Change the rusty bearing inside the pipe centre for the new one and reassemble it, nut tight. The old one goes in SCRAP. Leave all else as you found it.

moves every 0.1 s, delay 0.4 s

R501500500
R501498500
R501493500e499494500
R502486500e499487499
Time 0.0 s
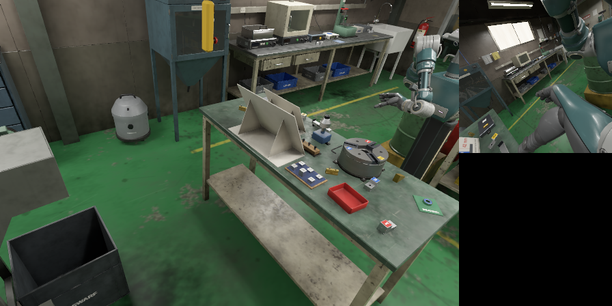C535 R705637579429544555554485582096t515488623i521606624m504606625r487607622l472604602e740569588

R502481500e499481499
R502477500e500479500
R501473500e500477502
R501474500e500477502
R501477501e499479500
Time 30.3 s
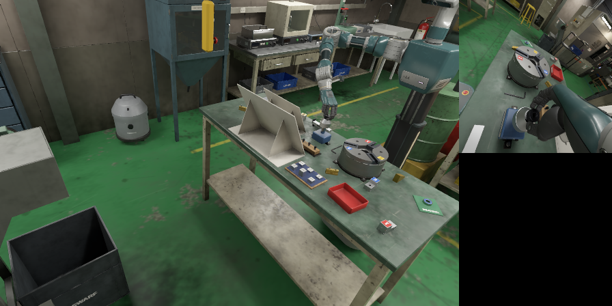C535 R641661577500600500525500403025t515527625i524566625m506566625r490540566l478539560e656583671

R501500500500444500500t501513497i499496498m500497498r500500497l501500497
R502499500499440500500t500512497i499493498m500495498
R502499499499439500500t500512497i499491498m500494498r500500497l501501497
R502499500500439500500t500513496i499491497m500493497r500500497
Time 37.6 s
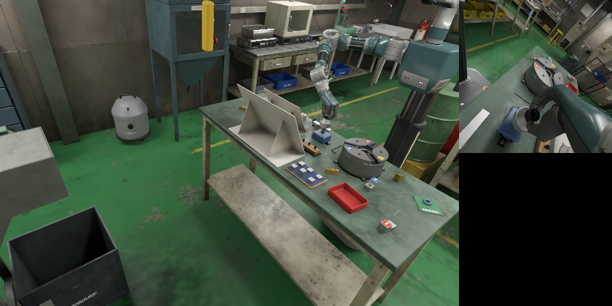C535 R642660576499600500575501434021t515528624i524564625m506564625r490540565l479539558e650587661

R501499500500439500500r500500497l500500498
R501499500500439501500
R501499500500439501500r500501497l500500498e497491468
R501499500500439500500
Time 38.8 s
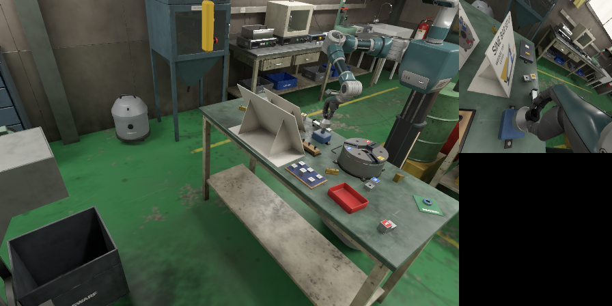C535 R642660577500600500464500593020t515528624i524563626m506564625r490541557l479541552e643578626

R501499499500440500500e510502554
R502499499500440500500e516515566
R501499499499440500500
R502499499499441500500
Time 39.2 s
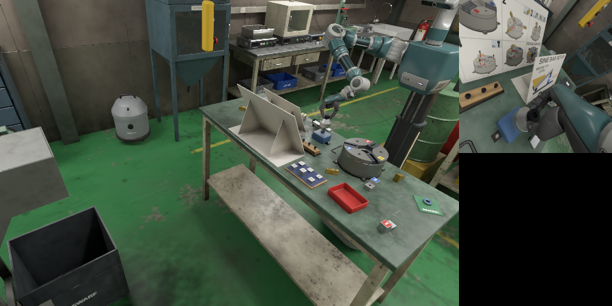C535 R642660577501600499405501530020t515528624i524563625m506563625r490542556l478542551e645572638

R502499499499443500500e522489540
R501499499498458500500
R501499499498481500500
hold
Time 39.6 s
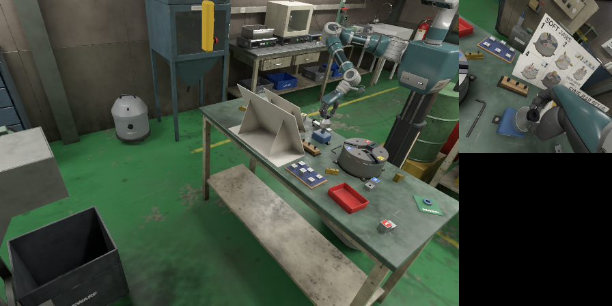C535 R642660577501600501416501446020t515528624i524563625m506563625r490542556l478542551e652575663

R501499499500500500500
hold
Ri499493498r500501500
Rt501506498i500496499m500498499
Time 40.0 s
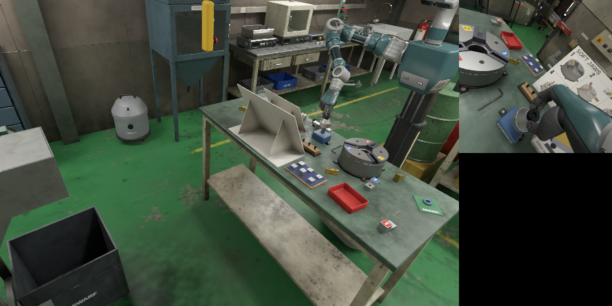C535 R641660577500600500442500419020t515528624i524563625m506563625r490542556l478542551e655572669

Rt500499500i500501500m500501500r500499500
R502500499500503500500r500499500e501507504
R502500499501506500500t500499500i500502500m500502500e500510503
R502500500501520500500t500499500i500502500m500502500e498520501
R501500500501539500500t500497500i500504500m500503500
R501500500501552501500t500496500i500505500m500505500r500498502l500499501
R501499498501558501500t500498500i500504500r500499506l501498505
R501499498501560501500r500499506l500499504
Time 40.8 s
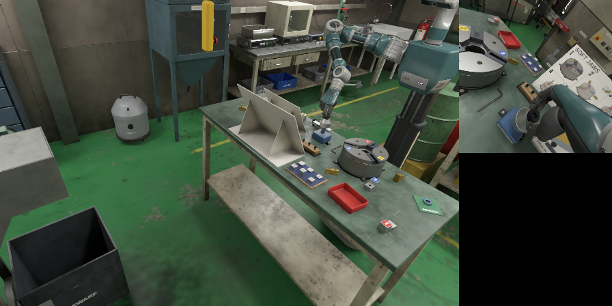C535 R642660577501600501431501428025t515525624i524566626m506566625r490542556l478542551e655576669

R501500499501561501500l500499503
R501500500502561501500r500500502l501498503e486507448
R502500500502561500500r500500502
R502499500502561500500r500500502l501499502
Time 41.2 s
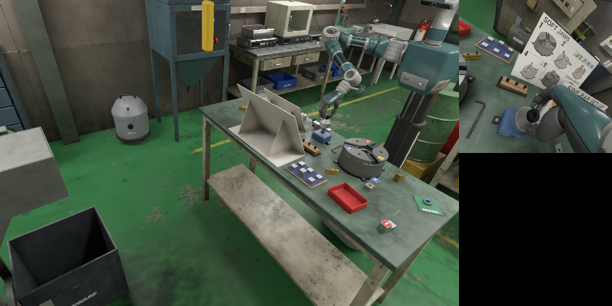C535 R641660576501600499400501500033t515523624i524571626m506570625r490540561l478540555e647583652

R502500501502561500500r500500502
R501499500501561501500r500500502l500500501
R501499499501560501500l500501501
R501499500501560500500e497466484
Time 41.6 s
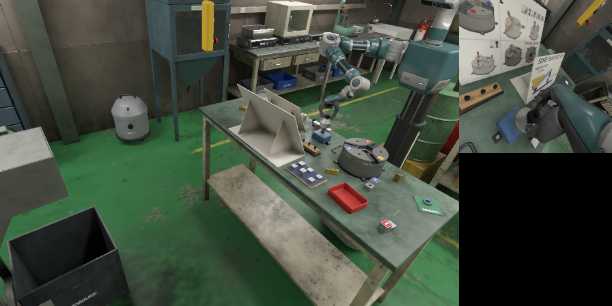C535 R642660576501600499429501570033t515523624i524571626m506571625r490540564l479538557e643589634

R501500500501560500500l500501501
R500497499500562502500
R502501501500561500500
R500499501500560501500e501489525
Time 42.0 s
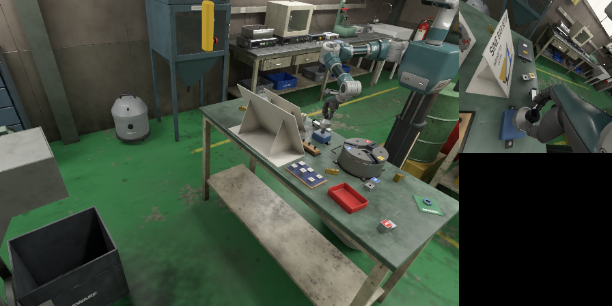C535 R642660577501600500510500600033t515523624i524571626m506571625r490540566l479539559e643589627

R501500500500560501500
R501499499500561501500
R502500501500561500500
R501499501500560501500
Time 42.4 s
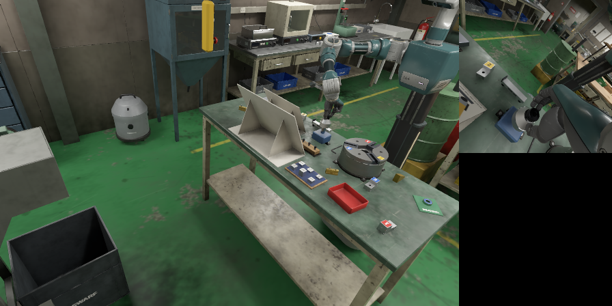C535 R642660577500600500589500545033t515523624i524571626m506571625r490540566l479539560e643586634

R502500500500560501500
R502500499500558501500
R502499499500554501500
R502499499500548501500
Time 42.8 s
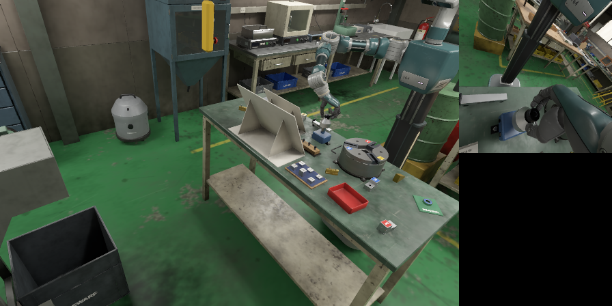C535 R641660577500600501595500469033t515523624i524571626m506571625r490540566l479539560e647585653

R502499499499530501500
R502499499499512501500
hold
R502499499
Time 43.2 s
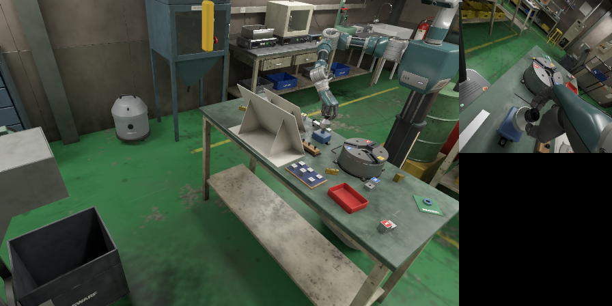C535 R641660577500600501534501406033t515523624i524571626m506571625r490540566l479539560e654582669

hold
Rt500503500i500497500m500498500
Rt500505500i500494500m500495500
R501500500t500505500i500494500
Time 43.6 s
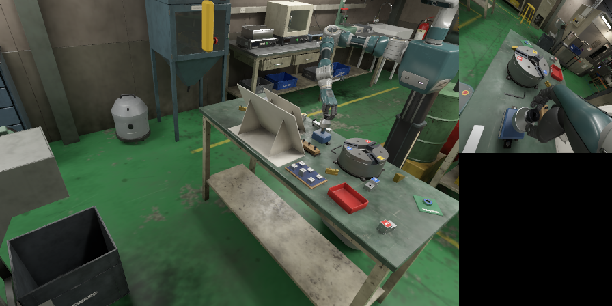C535 R641660576500600500524500403033t515523624i524571626m506571625r490540566l479539560e655581671

R501500500500499500500t500505500i500494500m500495500
Rt500499500i500494500m500495500
R502500499500497500500t500499500i500499500m500495500
R502500499500491500500t500506499i499496499m500499499
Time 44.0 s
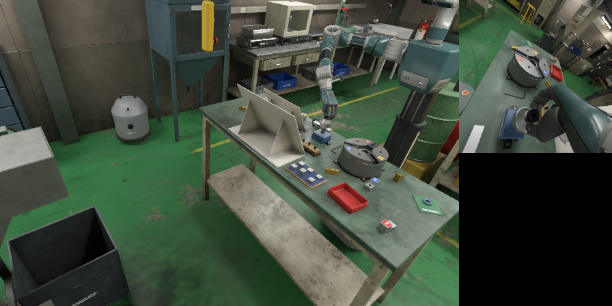C535 R642660577500600500524500403025t515526625i524566626m506566625r490540566l479539560e655581671

R501500500500474500500t501514497i499495498m500498498r500500497l500500498e492512489
R501500501500457500500
R501499500500446500500i499494498m500496498r500500497l501500497
R502499499500441500500i498492498m500494498r500500497
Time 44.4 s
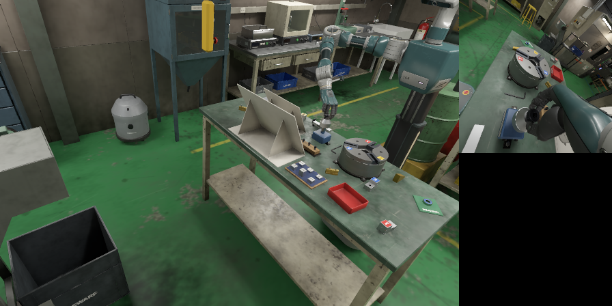C535 R642660576500600500531500405023t515526625i524564626m506563626r490540566l479539560e655582670

R502499499500439499500r500500497l501501498
R502499500500439499500t500512496i498491497r500500497l500500498
R502499500500439500500t500514496i499491497m499494498r500500497l500500498e488494451
R501499500500439500500l500500498
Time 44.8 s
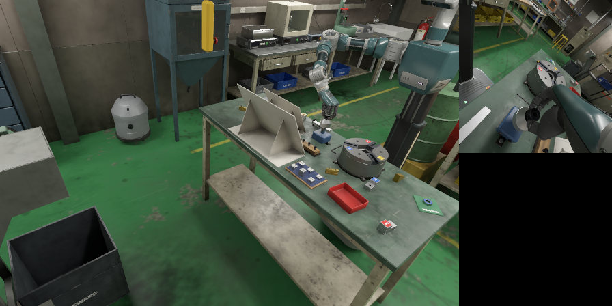C535 R641660577499600500580501440021t516529624i524565626m507565625r490540563l479539557e648587657

R501499500500439500500r500501498l500501498
R501499500500439501500l500501498e497492467
R501499500500439501500
R501499500500439501500r499501499l500501499
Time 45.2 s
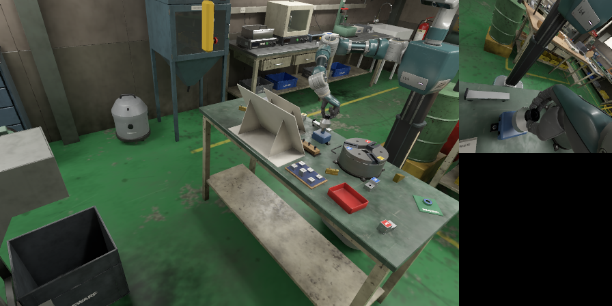C535 R642660576500600499594500535020t516529624i524564626m506564625r491540559l479540554e644586636

R500499500500439500500
R500499500500439500500e501483496
R501499500500440500500r500501499l500501499
R501499500499440500500
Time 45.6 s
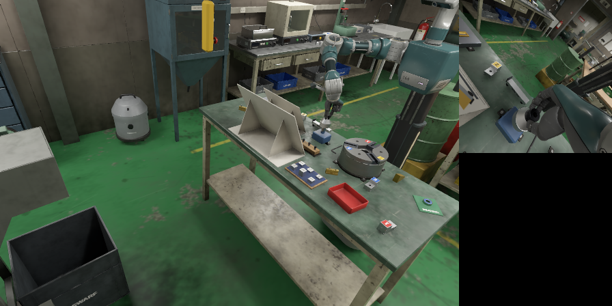C535 R642660576500600499542501591020t515529624i524564625m506564625r491541558l479541552e643582625

R501499500499440499500
R501499500500439500500
R501499499500439500500e506492539
R501499499499440500500e509501557
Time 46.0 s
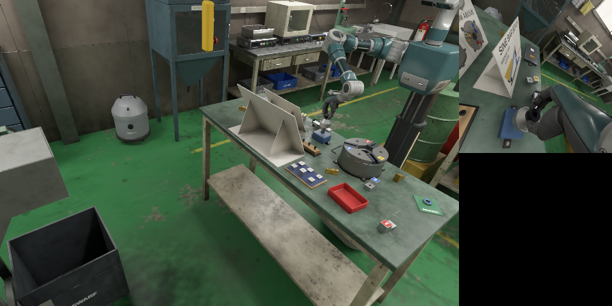C535 R642660576500600500456500590020t515529624i524563625m505564625r490542556l478542551e644576627

R501499499498440499500e516513568
R501499499499440500500t500513496i499494498m501496498r500501499
R501499499499441500500t500514496i499493498m501495498
R501499499499443500500
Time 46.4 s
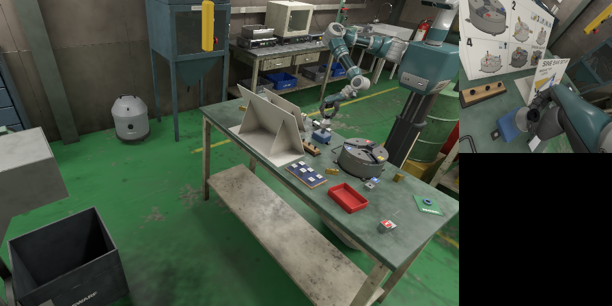C535 R642660577501600501402501522020t515528624i524563625m505563625r490542556l478542551e646573644

R501499499498456500500i498492498
R500499499498479500500
R500499499499495500500t500512497i498493498m500495498
Rt500510498i499494499m500496499
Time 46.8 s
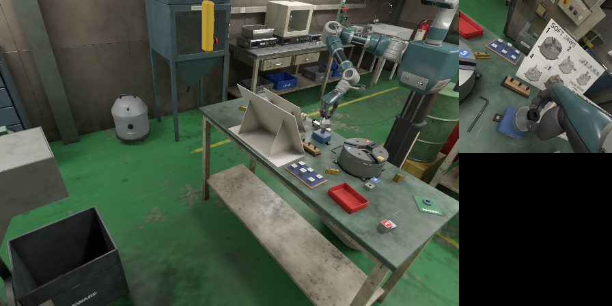C535 R642660577501600502421502439020t515529624i525564625m506564625r490543555l478542551e654573666

Ri499495499
Rt500505498i500497499m500498499
Rt500501500i500500499m500500499
R502500499500502500500t500500499i500501500m500501500
